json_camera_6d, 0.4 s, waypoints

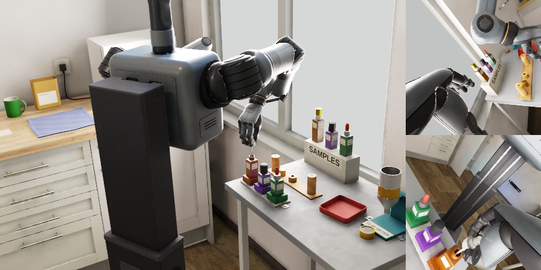R 181 22 1800, 2 94 34, -60 28 -75, 20, tips 16 28 123, 25 65 124, 6 64 125, -13 42 57. L 139 -175 2010, 31 91 28, -89 18 41, 96, tips 17 13 122, 29 -106 123, 6 -107 125, -18 -107 121. Camera 898, -6 -92 -38
{"right": {"position": [0.181, 0.022, 1.800], "rotation": [0.801, 0.190, -0.568, -0.599, 0.283, -0.749], "gripper": 0.020, "thumb": [0.016, 0.028, 0.123], "index": [0.025, 0.065, 0.124], "middle": [0.006, 0.064, 0.125], "ring": [-0.013, 0.042, 0.057]}, "left": {"position": [0.139, -0.175, 2.010], "rotation": [-0.322, 0.381, -0.866, -0.893, 0.182, 0.412], "gripper": 0.096, "thumb": [0.017, 0.013, 0.122], "index": [0.029, -0.106, 0.123], "middle": [0.006, -0.107, 0.125], "ring": [-0.018, -0.107, 0.121]}}

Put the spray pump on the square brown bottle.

{"right": {"position": [0.183, 0.059, 1.815], "rotation": [0.795, 0.192, -0.575, -0.606, 0.281, -0.744], "gripper": 0.005, "thumb": [0.019, 0.051, 0.116], "index": [0.024, 0.054, 0.121], "middle": [0.006, 0.052, 0.119], "ring": [-0.013, 0.041, 0.057]}, "left": {"position": [0.138, -0.175, 2.011], "rotation": [-0.322, 0.381, -0.866, -0.893, 0.182, 0.412], "gripper": 0.096, "thumb": [0.017, 0.013, 0.122], "index": [0.029, -0.106, 0.123], "middle": [0.006, -0.107, 0.125], "ring": [-0.018, -0.107, 0.121]}}
